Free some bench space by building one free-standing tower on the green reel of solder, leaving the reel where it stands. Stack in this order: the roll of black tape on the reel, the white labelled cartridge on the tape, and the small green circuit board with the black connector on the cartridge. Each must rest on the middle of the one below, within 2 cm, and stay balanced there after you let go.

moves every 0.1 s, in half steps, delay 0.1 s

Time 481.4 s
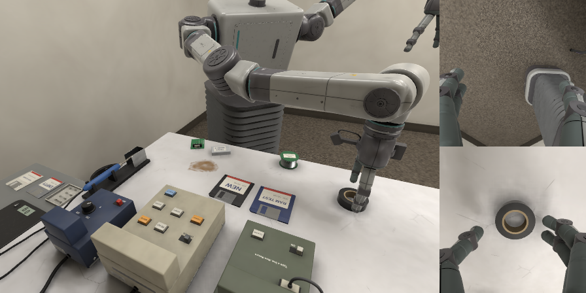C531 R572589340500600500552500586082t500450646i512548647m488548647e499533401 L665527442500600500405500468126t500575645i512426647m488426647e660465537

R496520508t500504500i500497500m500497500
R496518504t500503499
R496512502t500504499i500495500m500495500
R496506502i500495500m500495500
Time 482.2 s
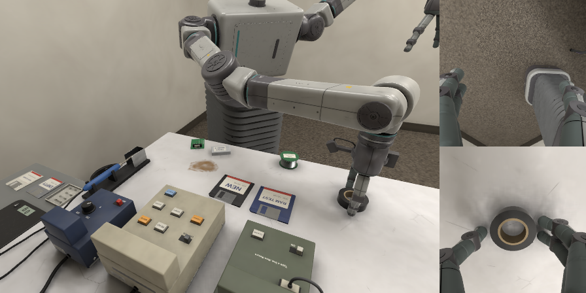C531 R572594341500600500552500586068t500456645i512542647m488542647e498535402 L665527442500600500405500468126t500575645i512426647m488426647e660465537

Rt500505500i500494500m500494500
Rt500511500i500489500m500489500
Rt500512500i500488500m500488500
Rt500502500i500498500m500498500
Rt500506499i500496499m500497499
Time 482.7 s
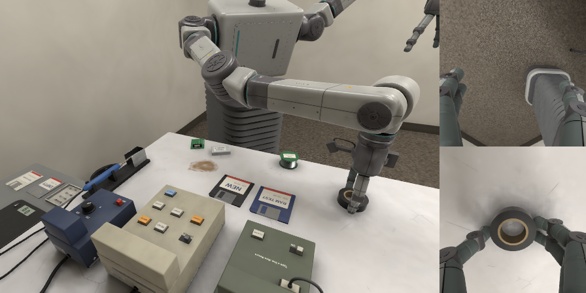C531 R572594341500600500552500586056t500462646i512535647m488535647e498535402 L665527442500600500405500468126t500575645i512426647m488426647e660465537

Rt500511498i500493499m500494499
Rt500513497i500491498m500492498
Rt500513497i500489498m500490498
Rt500513498
hold
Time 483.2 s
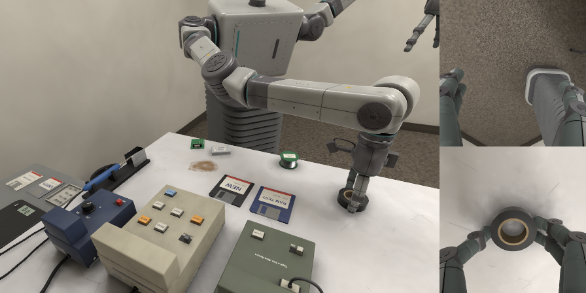C531 R572594341500600500552500586054t500464645i512535647m488534646e498535402 L665527442500600500405500468126t500575645i512426647m488426647e660465537

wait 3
R496494504
hold
R494494504
hold
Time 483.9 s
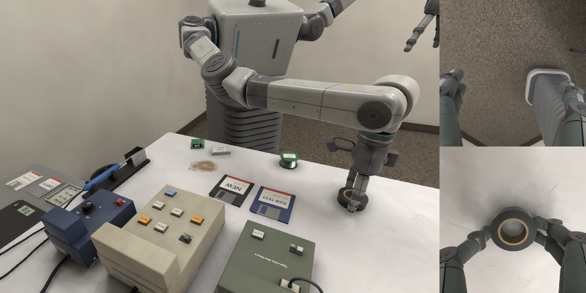C531 R572593341500600500552500586054t500464645i512535647m488534646e498536402 L665527442500600500405500468126t500575645i512426647m488426647e660465537

hold
hold
R498488502
R498480504
R492466512
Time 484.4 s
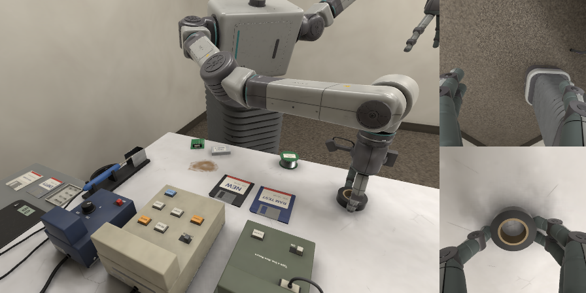C531 R571592341500600500552500586054t500464645i512535647m488534646e497535401 L665527442500600500405500468126t500575645i512426647m488426647e660465537

R481456526
R467450547
R454456567
R444462585
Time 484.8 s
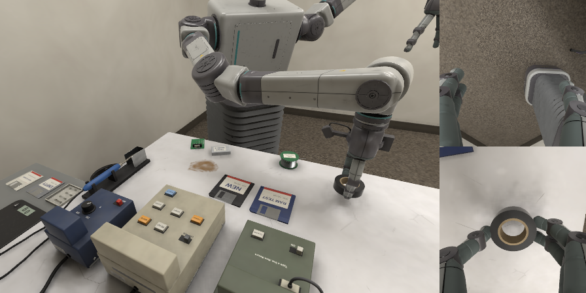C531 R567584348500600499552501586054t500464645i512535647m488534646e485538399 L665527442500600500405500468126t500575645i512426647m488426647e660465537

R440466593
R436472597e410504496
R436480597e406478494
R438490593e416474498
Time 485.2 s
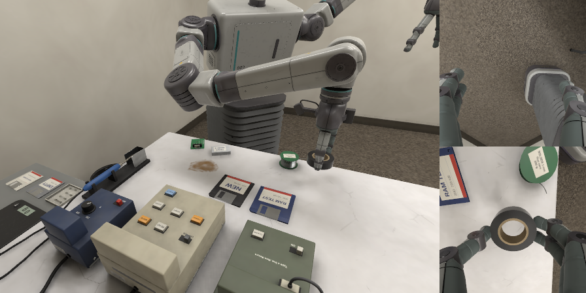C531 R555578367500600499552501586054t500464645i512535647m488534646e465539398 L665528442500600500405500468126t500575645i512426647m488426647e661465537

R448498581e436492507
R463504555
R477508533
R490506516
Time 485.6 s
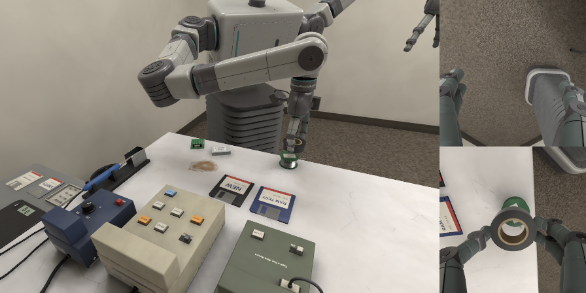C531 R545578382500600499552501586054t500464645i512535647m488534646e454539400 L664527442500600500405500468126t500575645i512426647m488426647e661465537

R498500506502500500500
hold
R498496500
hold
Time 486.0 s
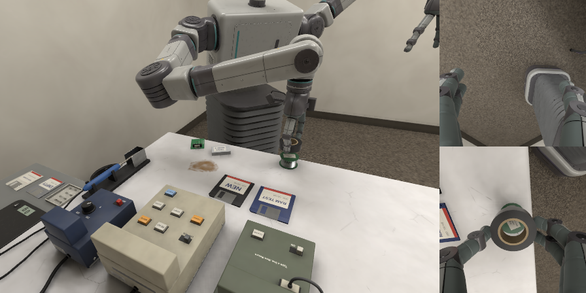C531 R545579383500600500552500586054t500464645i512535647m488534646e454539400 L665527442500600500405500468126t500575645i512426647m488426647e660465537

hold
R498498500
hold
R498498500
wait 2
R500508500
R500518500
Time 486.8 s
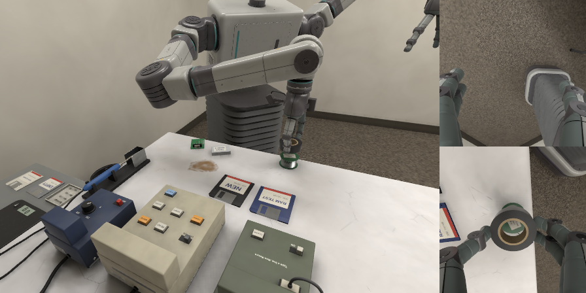C531 R545580382500600500552500586054t500464645i512535647m488534646e454539400 L665527442500600500405500468126t500575645i512426647m488426647e660465537

R500524500
R498522498
R498518500
R498510502t500510498i500492499m500493499
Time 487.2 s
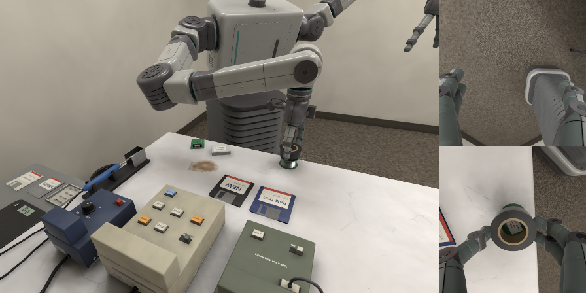C531 R545585382500600500552500585054t500464645i512535647m488534646e454541400 L665527442500600500405500468126t500575645i512426647m488426647e660465537

R498502502t500503500i500497500m500498500
Rt500499500i500501500m500501500
Rt500499500i500501500m500501500
Rt500498500i500502500m500502500
Rt500498500i500502500m500502500
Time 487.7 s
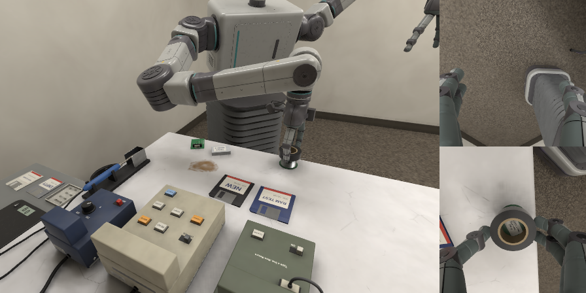C531 R545586382500600500552500586058t500462646i512537647m488536646e454542401 L665527442500600500405500468126t500575645i512426647m488426647e660465537

Rt500495500i500506500m500506500
Rt500494500i500506500m500507500
hold
Rt500498500
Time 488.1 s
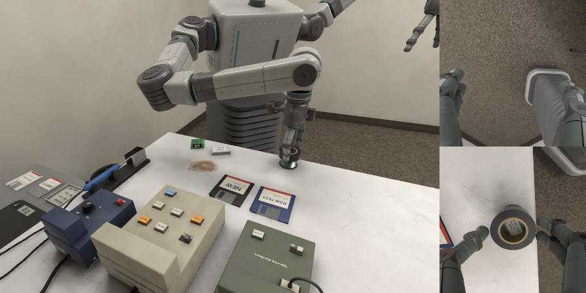C531 R545586382500600500552500586069t500456646i512542647m488542647e454542401 L665527442500600500405500468126t500575645i512426647m488426647e660465537

hold
hold
R498496500
hold
R498496502
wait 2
R498482502t500503500i500497500m500497500
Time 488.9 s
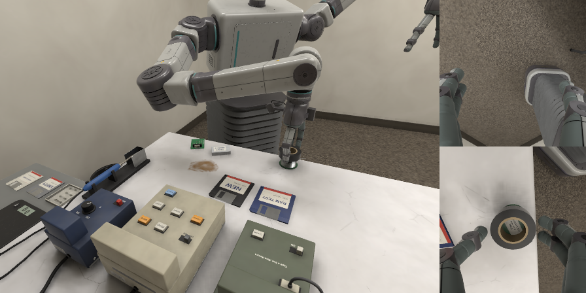C531 R545585382500600500552500586070t500456646i512543647m488543646e454541401 L665527442500600500405500468126t500575645i512426647m488426647e660465537

R494468502t500502500i500499500m500499500
R476464509500494500500t500506500i500496500m500495500
R452472521500486500500t500504500
R421480532500474500500t500505500i500496500m500496500
